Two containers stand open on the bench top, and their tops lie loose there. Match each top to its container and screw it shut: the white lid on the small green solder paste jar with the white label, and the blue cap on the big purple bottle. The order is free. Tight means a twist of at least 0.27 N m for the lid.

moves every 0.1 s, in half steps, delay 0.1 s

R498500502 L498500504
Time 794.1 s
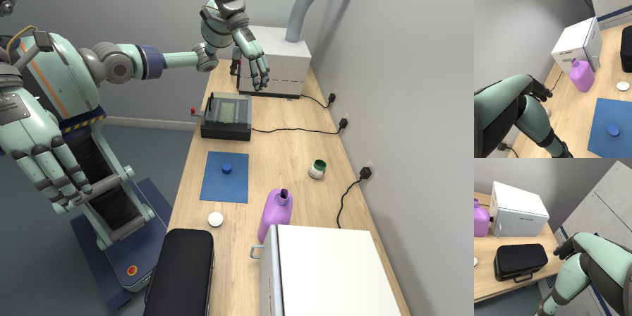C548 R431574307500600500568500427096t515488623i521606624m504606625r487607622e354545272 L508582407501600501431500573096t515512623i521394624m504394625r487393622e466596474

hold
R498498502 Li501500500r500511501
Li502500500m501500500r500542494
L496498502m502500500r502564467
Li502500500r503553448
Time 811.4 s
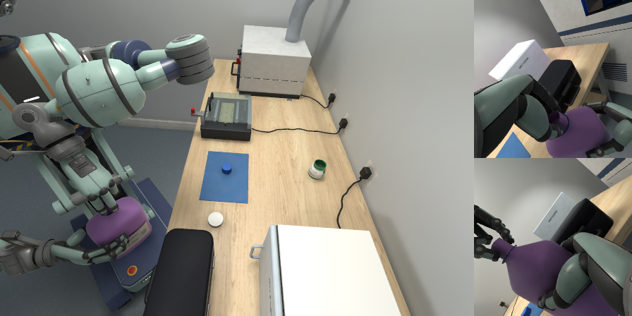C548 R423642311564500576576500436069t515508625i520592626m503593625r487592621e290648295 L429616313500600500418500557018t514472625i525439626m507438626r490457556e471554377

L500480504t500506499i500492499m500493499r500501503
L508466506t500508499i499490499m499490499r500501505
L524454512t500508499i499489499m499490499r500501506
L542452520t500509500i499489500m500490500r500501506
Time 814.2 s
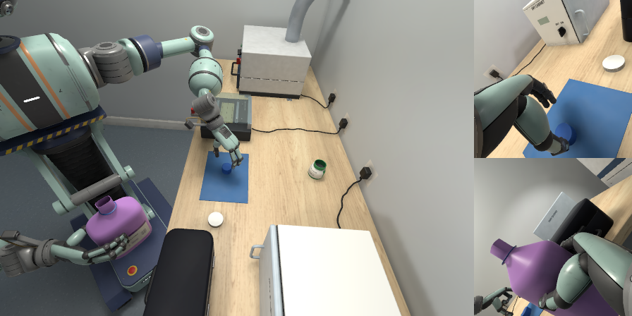C548 R423642311564500576576500436070t514508624i521592626m503593625r487593622e290648294 L496655387499600500416499554066t515494624i524413626m506413625r490459566e461584481

hold
hold
hold
hold
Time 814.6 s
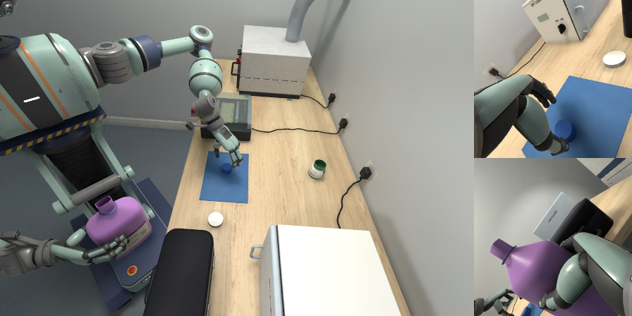C548 R423642311564500576576500436070t514508624i521592626m503593625r487593622e290648294 L496655388499600500416499554066t515494624i524413626m506413625r490459566e461584481

Rt506547487m501485499r500492500 L500498500
hold
hold
hold
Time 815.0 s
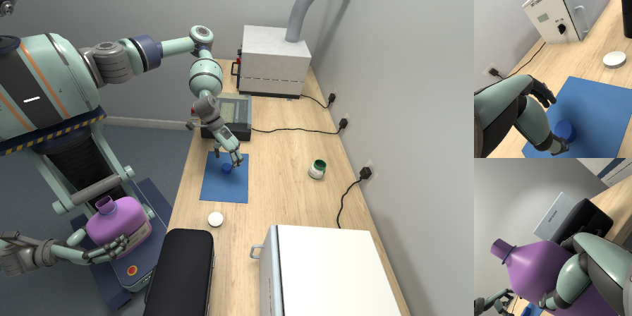C548 R423642311564500576576500436070t515508625i521592626m503592625r486592622e290648294 L496655387499600500416499554066t515494624i524413626m506413625r490459566e462584481

L500514508500500498500t500495500i500503500m500503500
L502530514t500494500i500504500m500505500
L502542512i500504500
L500544508500498500500i500501500m500501500
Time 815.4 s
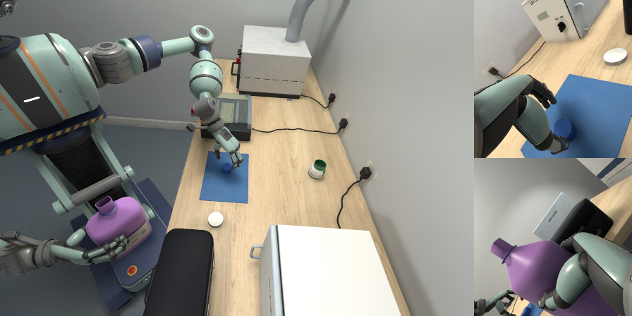C548 R423642311564500576576500436070t515508625i521592626m503592625r486592622e290648294 L497659389500600500416500554059t515490624i524416626m506416625r490459566e462584481

L498540504t500490500i500504500m500504500r500500499
L500532504t500499500i500501500m500501500r500501500
L498524502t500493500i500504500m500504500r500500499
L498518502t500505500i500499500m500499500r500500501
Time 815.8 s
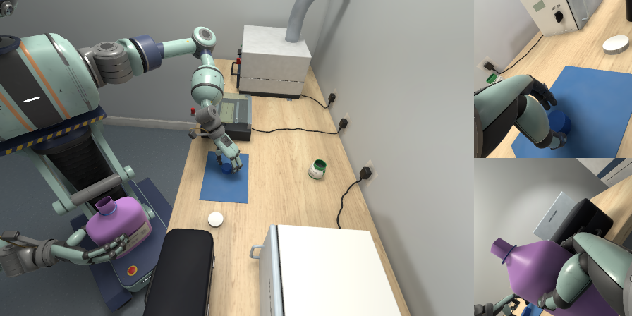C548 R423642311564500576576500436070t515508625i521592626m503592625r486592622e290648294 L497667389500600501415500553050t515484624i523419626m506419625r490460565e464584478

L498510502
Li500499500
hold
hold
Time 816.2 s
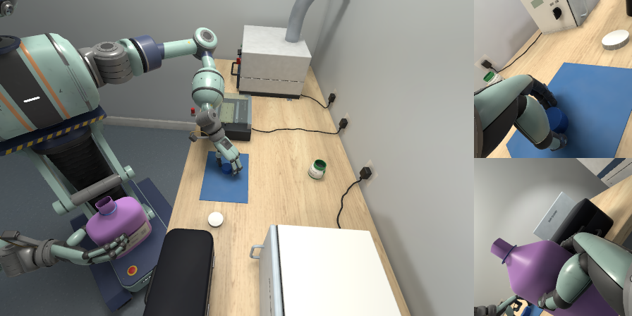C548 R423642311564500576576500436070t515508625i521592626m503592625r486592622e290648294 L497669389500600501415500553055t515488624i524418626m506418625r490460566e465584478

Lt500498500i500502500m500501500
Lt500494500i500505500m500505500
Lt500491500i500508500m500508500
Rt504547487r501491500 Lt500489500i500510500m500511500
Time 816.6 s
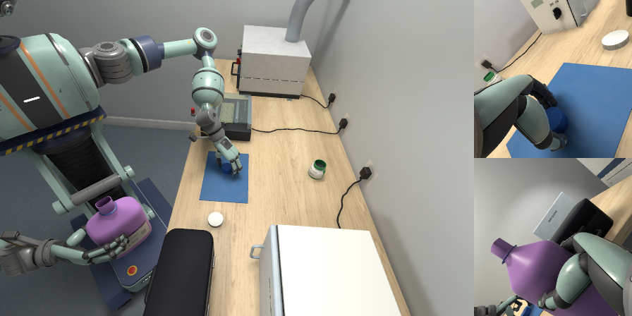C548 R423642311564500576576500436070t515508625i520592626m503592625r486592622e290648294 L497669389500600501415500553046t515483624i524423626m506422625r490460566e465584478

Lt500489500i500511500m500511500
Lt500490500i500511500m500511500
Lt500501500i500504500m500501500
Lt501483495i499507497m500507497r500500498
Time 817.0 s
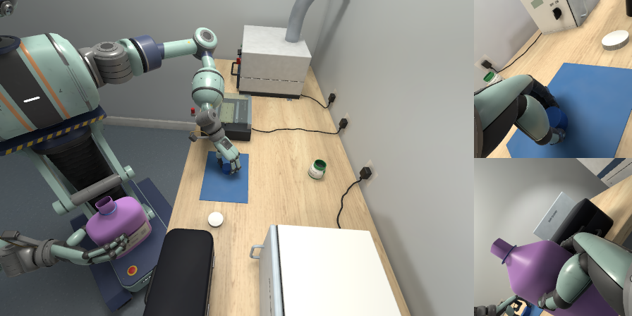C548 R423642311564500576576500436070t515508624i521592626m503592625r487592621e290648294 L497669389500600500415500553033t515479625i524431626m507430626r490460566e465584478

Lt503465487i498514494m499514493r500500497
Lt505454479i497521492m499520491
Lt505457481r500500497
Lt505457480i497523492m499523490r500500497
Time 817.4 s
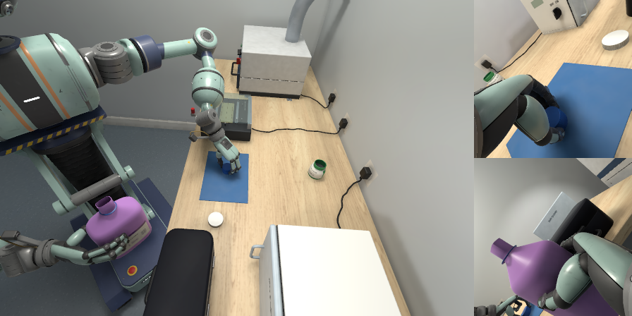C548 R423642311564500576576500436070t515508624i521592626m503592625r487592621e290648294 L497669389500600501415500553031t516476624i524431625m506429625r490460563e465584478

hold
Lr500500497
hold
hold
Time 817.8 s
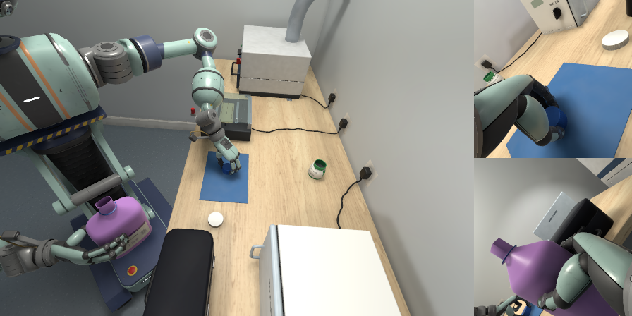C548 R423642311564500576576500436070t515508624i521592626m503592625r487592621e290648294 L497669389500600501415500553030t516476624i524431625m505430625r490459560e465584478

L496484500500498500500r500499497
L496470494500496500500
L492456484500490498500
L488450472500484500500i497524492r500499499
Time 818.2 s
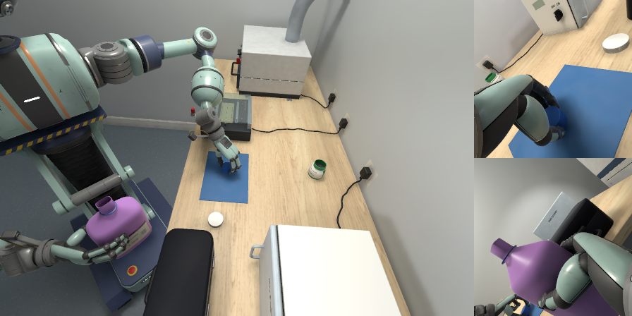C548 R423642311564500576576500436070t515508624i521592626m503592625r487592621e290648294 L497665388500600501414500551030t516476624i524431625m505430625r490459557e465584478

L482442458500480500500
L478438448500478500500e558490428
L470436436500474500500e568482406
Re516506504 L464434430500472500500e570474384
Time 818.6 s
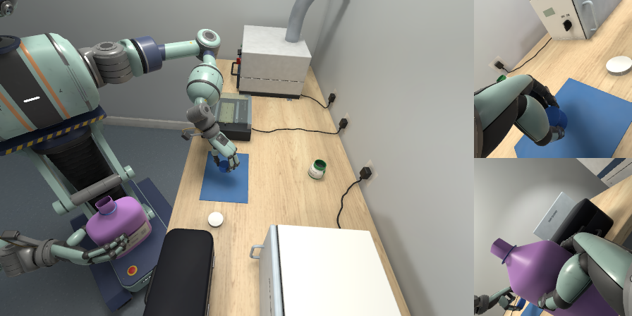C548 R423642311564500576576500436070t515508624i521592626m503592625r487592621e290647295 L492651376500600500406500535030t516475624i524431625m505430625r490458556e473582467

L456438428500470500500e566470370
L456438428500470500500
L452440428500472500500
L448440428500472500500
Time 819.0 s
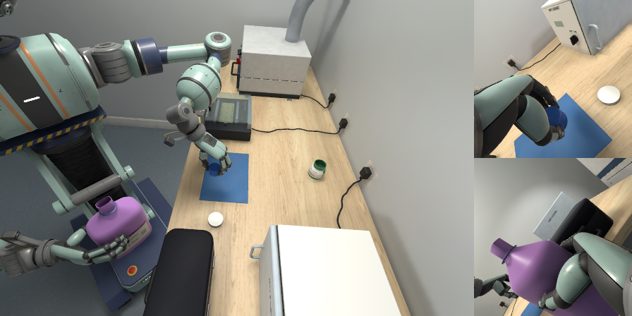C548 R423642311564500576576500436070t515508624i521592626m503592625r487592621e290648295 L484639361500600500401500514030t516475624i524431625m505430625r490458556e484576443

L444444430502470500500e521462352
L440444430502470500500e509460354
L436446432500470500500e491442358
L432448434500472502500e473420366
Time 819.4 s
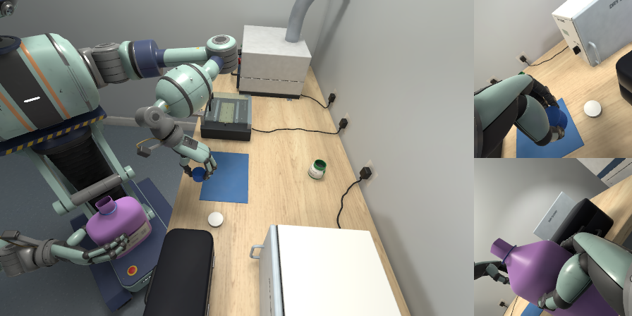C548 R423642310564500576576500436070t515508624i521592626m503592625r487592621e290648295 L472627346501600500400501493030t516475624i524431625m505430625r490458556e486566414

L430448436500472502500e456406372
L428448438500472500500t504458480r500499499e442404382
L424450442502470500500e428408388
L422452444502470500500e416414398
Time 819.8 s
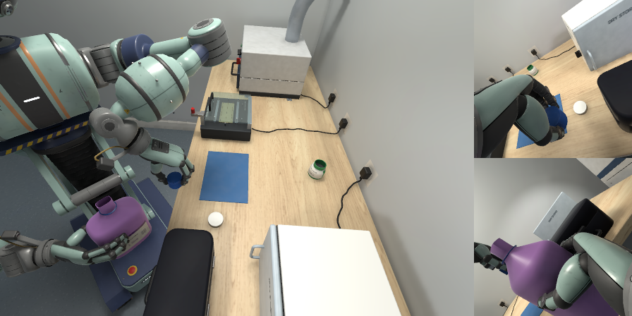C548 R423642311564500576576500436070t515508624i521592626m503592625r487592621e290648295 L458617332501600501404501472030t515475624i524431625m505430625r490457556e474545391

L418456446500470500500e404420408
L416460450500472500500e398432416
L414462456500472500500e412462424
L416466460500472502500e432492430
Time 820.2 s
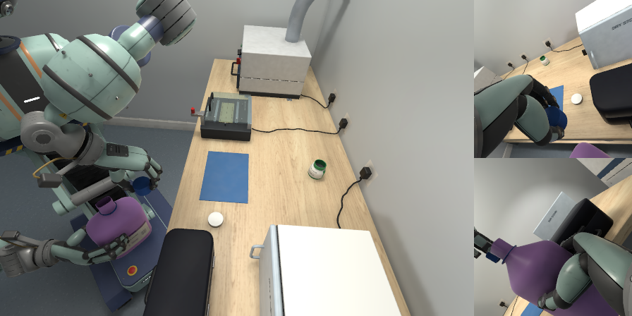C548 R423642311564500576576500436070t515508624i521592626m503592625r487592621e290648295 L444609322501600500411501454030t515475624i524431625m505430625r490457555e453529375

L420478466500476502500e446508436
L430488474502480502500e448508444
L444504484500486500500e460512454
L462514490500492500500e486528464
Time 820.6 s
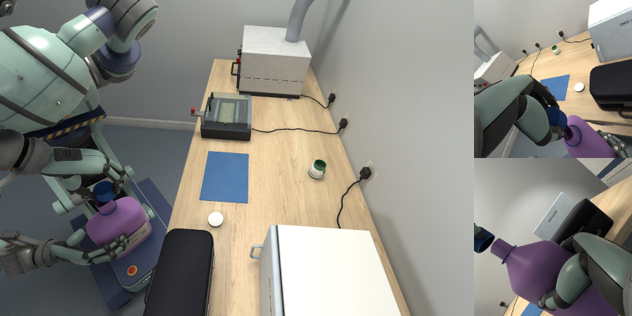C548 R423642310564500576576500436070t515508624i521592626m503592625r487592621e290648295 L427605314501600500421501439030t515475624i524431625m505430625r490457555e441527365

L480514498e504532474
hold
hold
hold
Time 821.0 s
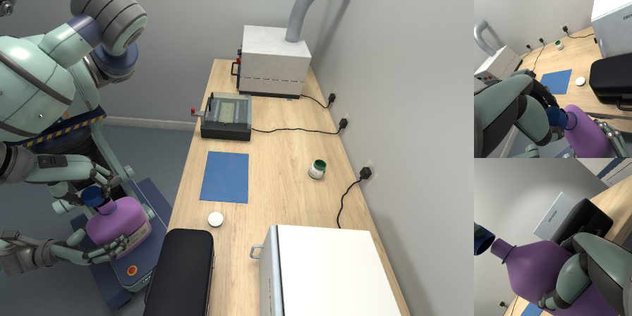C548 R423642311564500576576500436070t515508624i521592626m503592625r487592621e290648295 L425607313500600501421501438030t515475624i524431625m505430625r490457555e441530363

hold
hold
hold
L498498504
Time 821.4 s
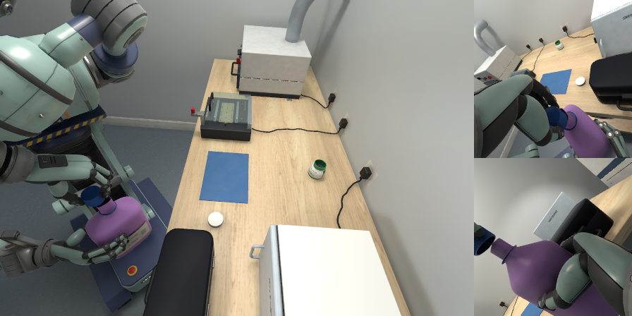C548 R423642311564500576576500436070t515508624i521592626m503592625r487592621e290648295 L425607313500600501421501438030t515475624i524431625m505430625r490457555e441530363

hold
hold
hold
hold
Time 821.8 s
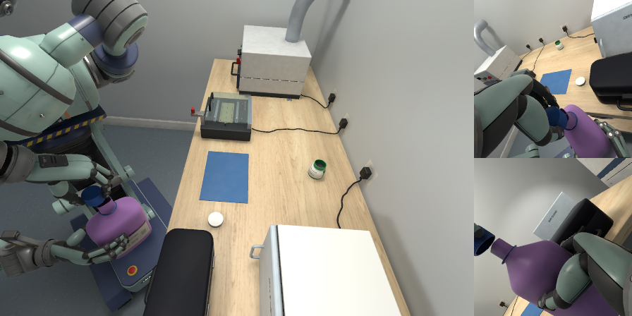C548 R423642311564500576576500436070t515508624i521592626m503592625r487592621e290648295 L425607314500600501421501438030t515475624i524431625m505430625r490457555e441530363

L508498496504500494500e508528482
L516498490510500490500e510544472
L510504490512500490500e506548466
L500508496510500492500e502542470
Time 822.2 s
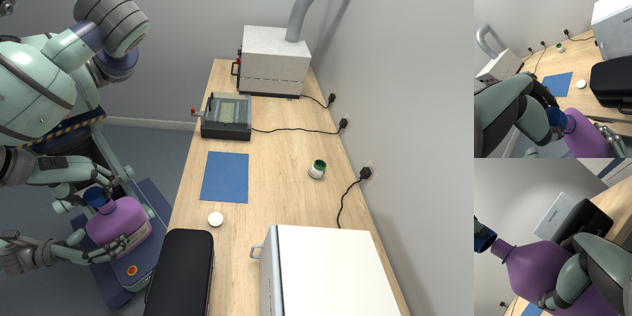C548 R423642311564500576576500436070t515508624i521592626m503592625r487592621e290648295 L428607312504600505422507438030t515475624i524431625m505430625r490457555e442535359

L498508502e506534480
L500506508e514530490
L504502512496500502500e520514504
L506500512490500506500e520498514
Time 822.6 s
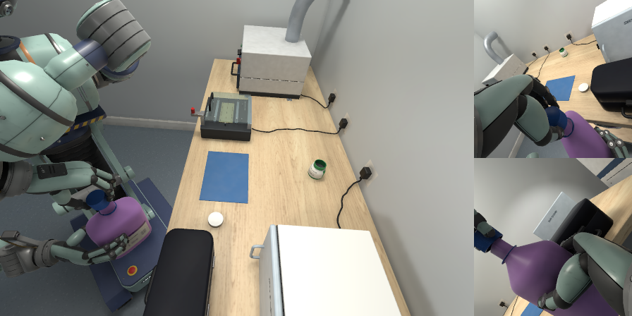C548 R423642311564500576576500436070t515508624i521592626m503592625r487592621e290648294 L428609313507599508422510439030t515475624i524431625m505430625r490457555e444538358

L506500510486500512500e518486524
L502502508484500514500e514484524
L498504504e502490510
L494508500498500500500e488500490
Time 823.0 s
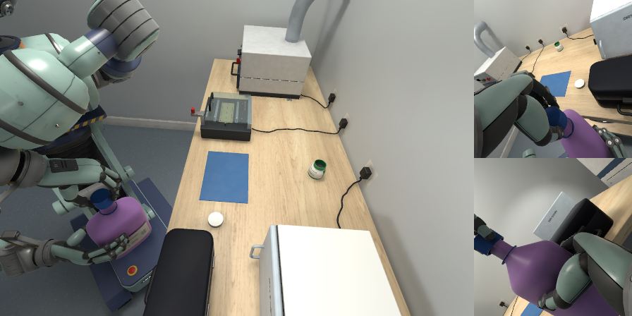C548 R423642311564500576576500436070t515508624i521592626m503592625r487592621e290648295 L429610314499600499421499438030t515476624i524431625m505430625r490457555e445532364

L492506498502500498500e488508484
L494502500
hold
hold
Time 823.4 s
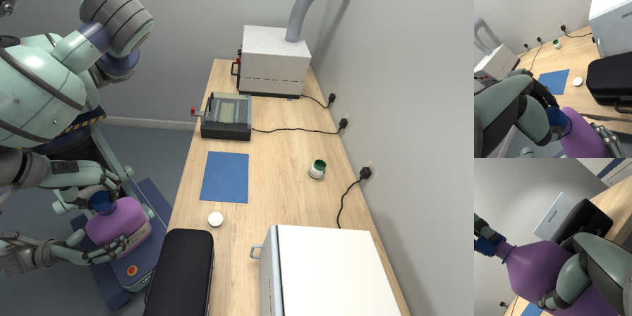C548 R423642310564500576576500436070t515508624i521592626m503592625r487592621e290648295 L429611313500600499421500438030t515475624i524431625m505430625r490457555e443532363

hold
hold
L496508502
L496516502
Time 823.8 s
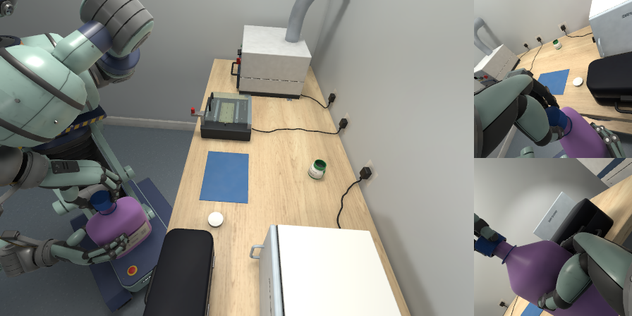C548 R423642311564500576576500436070t515508624i521592626m503592625r487592621e290648295 L429611313500600499421500438030t515475624i524431625m505430625r490457555e443532363

L498518502
L498514502500508500500
L498508502500542500500
L498500502498580500500
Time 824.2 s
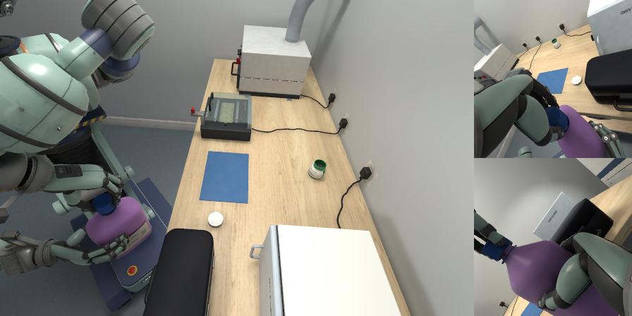C548 R423642310565500576576500435070t514508624i521592626m503592625r487592621e290648295 L429615313500600500414500448030t515475624i524431625m505430625r490457555e444533362

L498498504498602500500e534492536
L498498504498606500500
L498498502498606500500
L498498502498606500500e564510562
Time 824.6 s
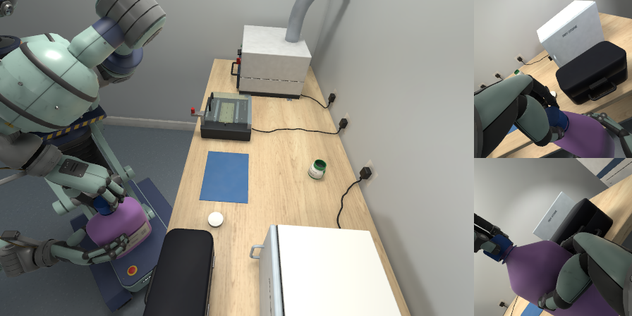C548 R423642311565500576576501435070t515508624i520592626m503592625r487592621e290648294 L429614313500600500402500520030t515476624i524431625m505430625r490457555e452530372

L498500502498606500500
L498498502498606500500e574528578
L500498502500606500500t503458481i497525491
L500498502500604500500e570546580
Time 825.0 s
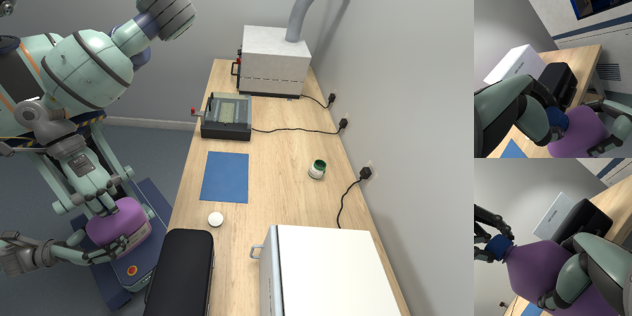C548 R423642311565500576576501435069t515508625i520592626m503592625r487592621e290648294 L428615313500600500444500583030t515476624i524432625m505430625r490457555e466533388

L500498502498594500500e554540568
L500498500498580502500e534528550
L500498500498572502500
L500498500500566502500
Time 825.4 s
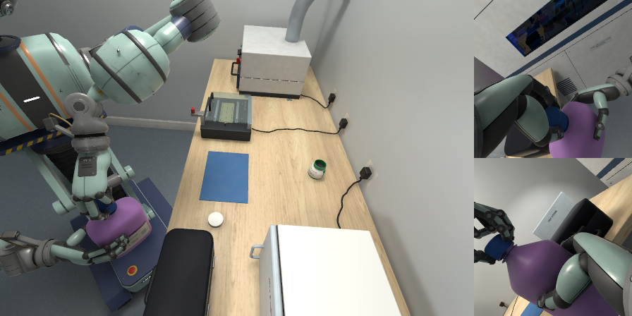C548 R423642311565500576576501435069t516508625i520592626m503592625r487592621e290648294 L428615313500600500496500600030t514476624i525432625m505430625r490457555e474538401

L500496500500560502500
L500496498498558502500t505457481i495524491e528556500
L498496500498560502500e538592492
L498496500500564502500e540618482
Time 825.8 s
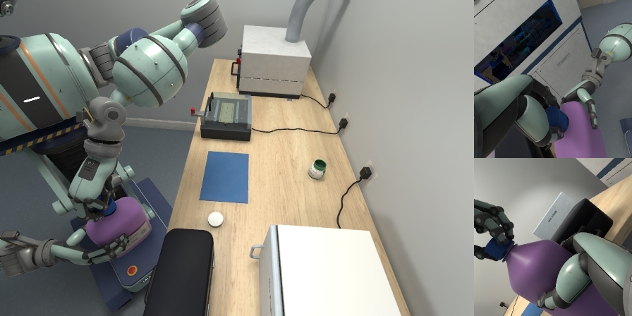C548 R423642310565500576576501435069t517508625i520592625m503592625r487592621e290647294 L429615313501600499540501592030t514476624i524432625m505430625r490457555e479548403

R498496504498500500500 L500496500500566502500e530616472
L500496500500572502500
L498494500500580500500
R498496506t500546487i499472498m502485499r501491500 L496496502500588500500
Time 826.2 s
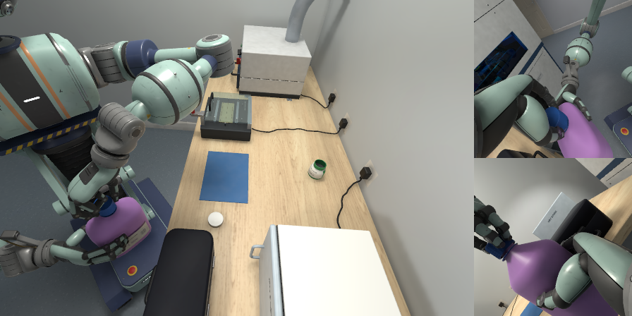C548 R423642310565501576576500435069t518508625i520593625m503592625r487592621e289647294 L429615313501600499579500562030t515476624i522432625m505430625r490457555e483566398

L498496502500596502500e480546418
L498496500500602502500
L496496500500606502500
Rt499546487 L494496500500608500500e448516394
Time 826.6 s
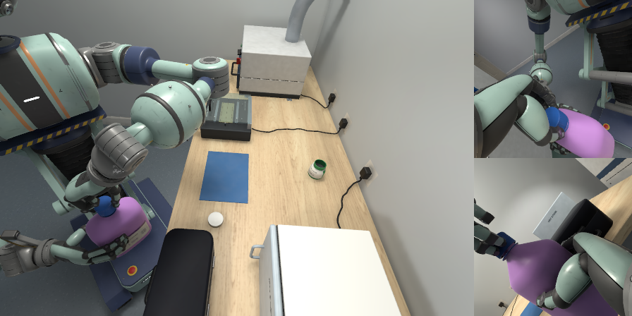C548 R423642310565501576576500435069t517508624i519593625m504593625r487592621e289647294 L429616313500600499599500487030t515476624i522432625m505430625r490457555e478573382

L496496502500608498500
L496494502500604498500e440500408
L494496502502594500500e442474426
L494496502502584498500e444450440
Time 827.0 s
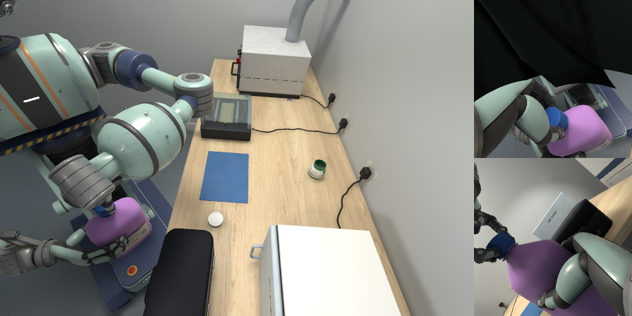C548 R423642310565500576576500435069t516508624i519593625m504593625r487592621e289647294 L429616313499600499565500424030t520477624i521431625m505432624r490457555e468571367

L496496502500568498500t497456480i499524492m501520491e452448456
Rt499546487i501472498r502491500 L496496504500552498500e462462468
L498496504500528500500t491457480i499525491m501518492
L498496504500512500500
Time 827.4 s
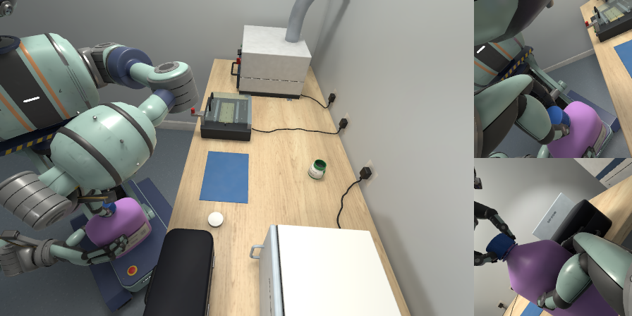C548 R422642310566500576576500434069t516508624i520593625m504593625r487592621e289647294 L428615313500600500534500406029t525476624i521431626m505433624r490457555e462562362

Lt489457480m501518492e490500490
L498496502
Lt487457479i500525491
Lt492465486i500519494m500514494
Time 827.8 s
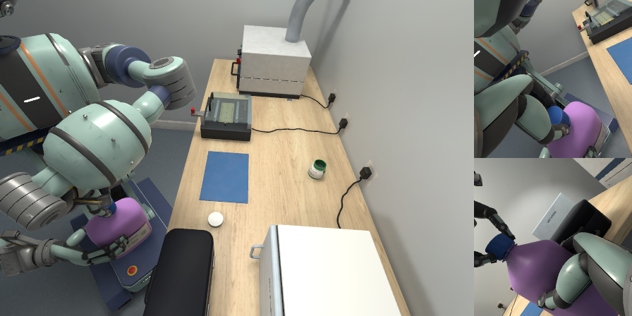C548 R423642310566501575575500434070t516508624i520593625m504593625r488592621e289647293 L429616313500600500534500406029t524476624i520431625m506433625r490457555e461561362

Lt495488497i500507498m500505498
Lt501500500i499500500m499500500
L498494504t501501500i499500500
Lt500501500i499500500m500500499
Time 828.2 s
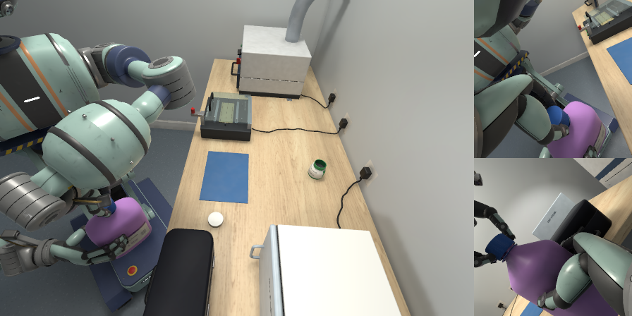C548 R423642310565501576576501435069t516508624i520593625m504593625r488592621e289647294 L429615313500600500533500406033t525477624i521429626m505431625r490457555e461561362

L498494502498498500500t500501500
L498496502500492500500t500503499i500498499m501498499
L498496502500486500500t497507500i501494500m501494500r500501503
L498498502500474500500t494508500i502490499m501489500r500503506
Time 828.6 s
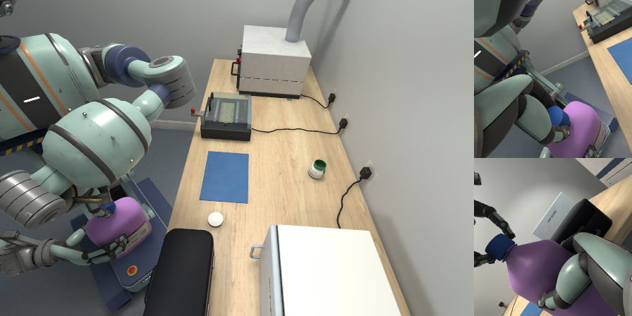C548 R423642310565501576576501435070t514508624i520592625m504593625r488592621e289647294 L429615313500600500538500407040t524481624i520425625m506427625r490457556e462561362

L498496502500444498500t493509500i503487499m501486499r500503507
L498496504502416498500t494509500i503488499m500484499r500502506e532508536
L500498504500400500500t496506500i502494500m500492500r500500505
L498498504500398500500i501500501m500500501e544500564
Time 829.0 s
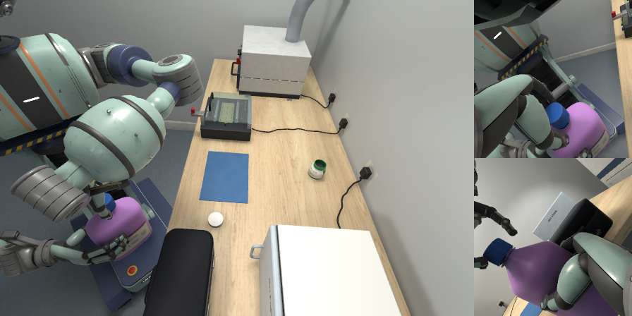C548 R423642311565501576576500435070t510507624i521591625m504593625r488593621e290647294 L429615313501600500580499440066t517491624i524411625m506410624r490460564e469560371

Rt506547488i500474499r500490501 L496498504500398500500t498501500i500503501m500505501
L496496504500396500500i500503500r500500501e536488572
Rt508547488m500484499 L498498504500396500500i500502500
L498498504500396500500e518468570
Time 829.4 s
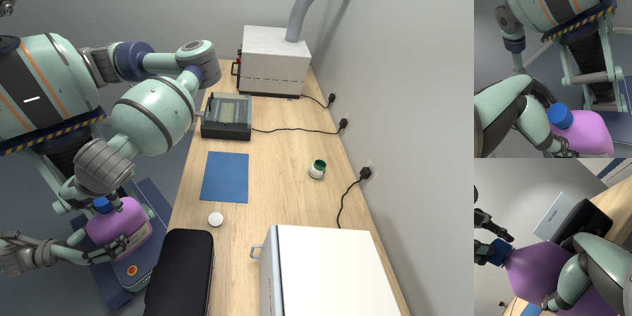C548 R423642311565501576576500435070t510508624i521591626m504593625r488594621e290647294 L429615313501600500600499500063t515492624i524414625m506415625r490460566e477556388

L496500504500400500500
Rt508547488 L496500504500404500500e488436546
L496500502500410500500
L496500502500416500500e444398506
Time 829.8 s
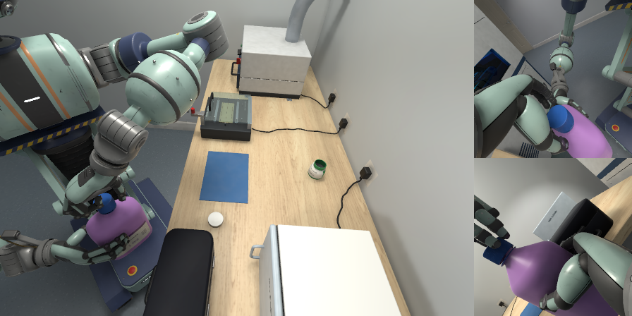C548 R423642311565501576576500435070t514507624i521591626m504592625r487592622e290647294 L429615313501600500570500571063t515492624i524415625m506415625r490460566e475540400

L494500504502428500500
L496498502500452500500
L496500502500472500500
L498502502500480500500
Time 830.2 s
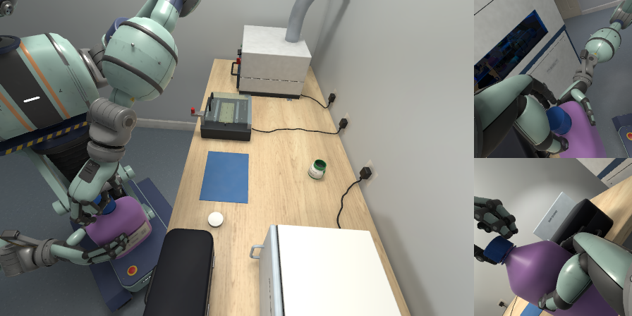C548 R422642311565501576576500435070t514507624i521591626m504592625r487592622e290647294 L429615313500600500539500592062t515492624i524415625m506415625r490460566e460521400

Rt506548487i499474498m500485499r500492500 L498502504500482500500
L496500504500482498500
L494500504500482498500
L494500502500482498500e474490472
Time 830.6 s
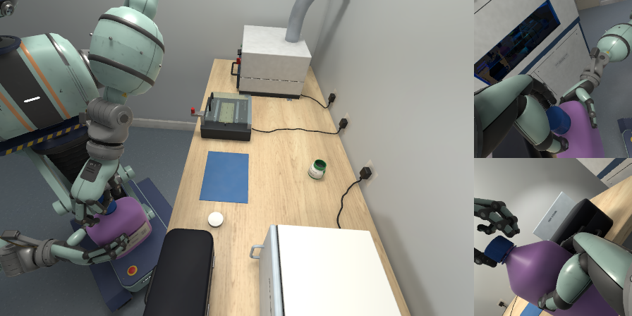C548 R423642311565501576576500435070t515507624i520592625m503592626r487592622e290647294 L429615313500600499528501596062t515492624i524415625m506415625r490460566e448512397

L494502504502482500500e492502478
L494504504502482500500e504510480
L494504504500482500500e518518484
L494502504500478498500e530522490
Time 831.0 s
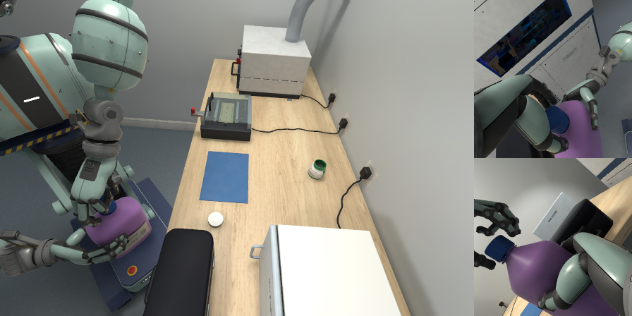C548 R423642311565501576576500435070t515507624i520592625m503592626r487592622e290647294 L429615313500600501514499599062t515492624i524415625m506415625r490460566e442509395

L496500502498468500500e550534496
L498500504498458500500
L498500502498452500500
L496500502500450498500
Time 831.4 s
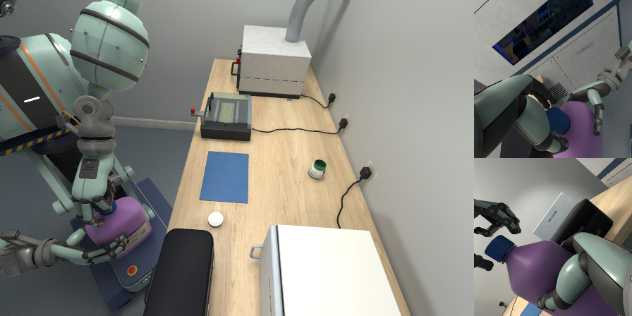C548 R423642311565501576576500435070t515507624i520592625m503592626r487592622e290647294 L429615313499600500486500599062t515492624i524415625m506415625r490460566e449513396

L494500502500436498500e488508456
L496498502500418498500e500524444
L500502504500432498500e516534448
L504506506500468500500
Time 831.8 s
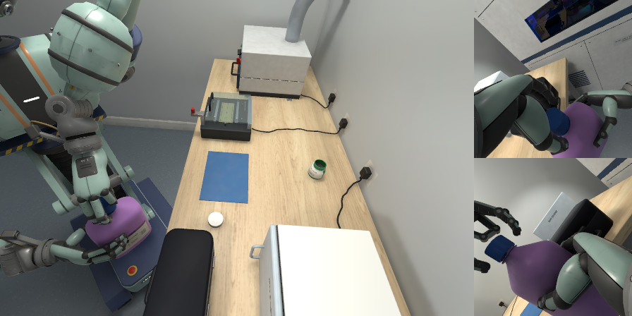C548 R422642311565501576576500435070t515507624i520592625m503592626r487592622e290647294 L428615313500600499445500583062t515492624i524415625m506415625r490460566e448515388

hold
L500500506
L498498504
hold
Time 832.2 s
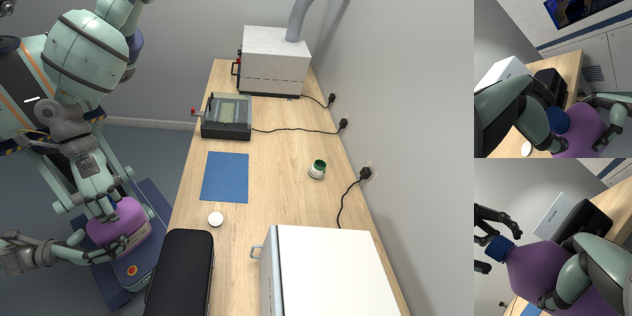C548 R422642311565501576576500435070t515507624i520592625m503592626r487592622e290647294 L429615313500600499439500579062t515492624i524415625m506415625r490460566e449516388

hold
hold
Lt500497500i500502500m500503500
Lt500493500i500506500m500506500
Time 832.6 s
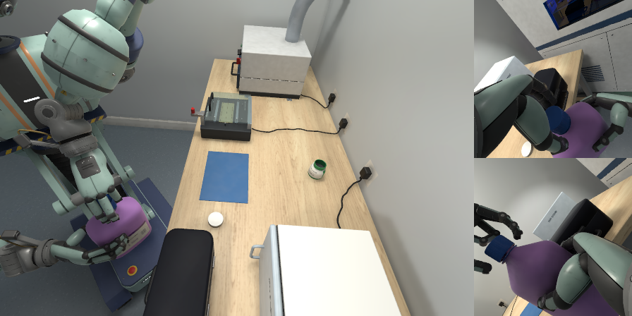C548 R423642311565501576576500435070t515507624i520592625m503592626r487592622e290647294 L430616313500600500439500579062t515492624i524415625m506415625r490460566e449516388

Lt500490500i500509500m500509500
Lt500489500i500511500m500511500
Lt500489500i500511500m500511500
Lt500490500i500511500m500511500
